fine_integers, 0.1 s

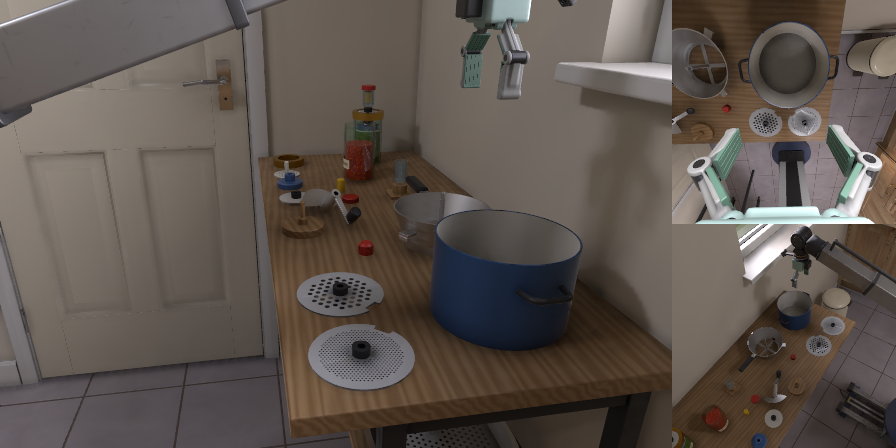R 914 52 326, 0 0 -100, 1 -100 0, 96. Base. Camera 607 -579 418, 16 91 -38, 99 -17 0
91412,5200,32604,-31409,-137,5,9600,0,0,0

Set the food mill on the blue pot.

92373,9601,30104,-31402,-685,5,9600,10,-1,0
